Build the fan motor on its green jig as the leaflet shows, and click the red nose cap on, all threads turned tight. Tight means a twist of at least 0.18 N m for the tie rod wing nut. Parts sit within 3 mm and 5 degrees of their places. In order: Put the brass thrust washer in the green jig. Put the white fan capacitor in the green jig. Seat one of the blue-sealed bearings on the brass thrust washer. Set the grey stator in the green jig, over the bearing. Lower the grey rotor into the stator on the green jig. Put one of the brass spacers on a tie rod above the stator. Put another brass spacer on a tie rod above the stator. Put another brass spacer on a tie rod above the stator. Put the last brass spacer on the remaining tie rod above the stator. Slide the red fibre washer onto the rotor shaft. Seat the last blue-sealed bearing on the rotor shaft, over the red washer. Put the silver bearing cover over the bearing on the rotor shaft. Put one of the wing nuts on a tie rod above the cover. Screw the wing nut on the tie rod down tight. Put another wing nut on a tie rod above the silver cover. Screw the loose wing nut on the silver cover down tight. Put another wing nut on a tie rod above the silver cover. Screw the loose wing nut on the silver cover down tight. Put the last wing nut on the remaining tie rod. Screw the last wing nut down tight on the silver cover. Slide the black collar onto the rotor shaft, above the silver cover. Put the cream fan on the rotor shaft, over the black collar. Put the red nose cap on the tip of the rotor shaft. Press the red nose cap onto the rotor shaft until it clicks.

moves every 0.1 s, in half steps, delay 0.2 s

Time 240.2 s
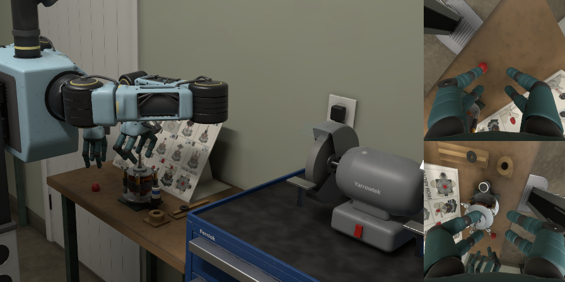C519 R450637602500600510440508420051t519466627i519533626m481532625r481467626e499577538 L412656644500600500505500600038t519527631i519473632m481473632r481527631e356576689

hold
Ri500503499r500497499
R500500498500502500500t500505499i500495499m500495499r500505499e498492502
R510500499500514500500t500511500i500488500m500488500r500511500
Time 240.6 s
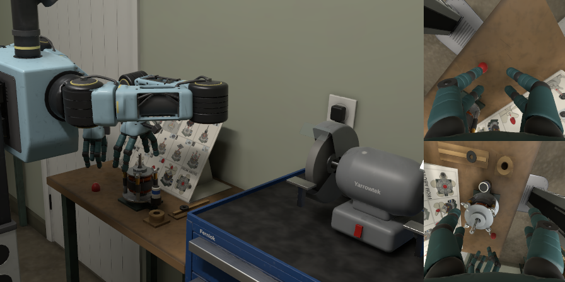C519 R450637602500600510440508420112t519435632i519566632m481565631r481435632e499577538 L412656644500600500505500600038t519527631i519473632m481473632r481527631e356576689

R520500499498528500500t500511500r500511500
R532498499498542500500t500512500i500489500m500489500r500511500
R538498499498552500500t500511500i500490500m500489500r500510500
R544498500498560500500t500511500i500490500m500489500r500510500
